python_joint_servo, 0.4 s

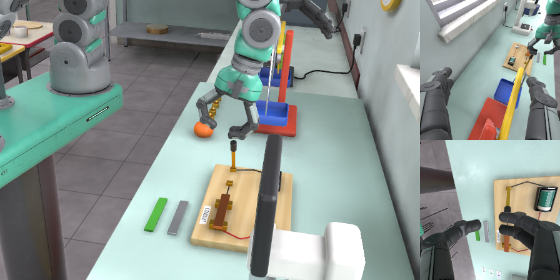R joints -9 13 -12 17 21 29 6, 546 17 135, -25 -5 -97, 95 20 -25, 27, tips 0 -22 130, 12 22 131, -12 22 131. L joints 13 7 27 20 7 23 -6, 623 356 283, 48 -65 -58, -82 -58 -2, 126, tips 0 75 145, 12 -74 147, -12 -74 147. Camera 843 -834 574, -32 83 -45, 93 38 5
right.servo_j([-0.159, 0.223, -0.206, 0.301, 0.364, 0.500, 0.097])
right.gripper.move(0.027)
right.move_thumb(0.000, -0.022, 0.130)
right.move_index(0.012, 0.022, 0.131)
right.move_middle(-0.012, 0.022, 0.131)
left.servo_j([0.228, 0.125, 0.463, 0.355, 0.117, 0.395, -0.103])
left.gripper.move(0.126)
left.move_thumb(0.000, 0.075, 0.145)
left.move_index(0.012, -0.074, 0.147)
left.move_middle(-0.012, -0.074, 0.147)

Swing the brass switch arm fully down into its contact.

right.servo_j([-0.162, 0.227, -0.207, 0.306, 0.366, 0.489, 0.093])
right.move_thumb(0.000, -0.023, 0.130)
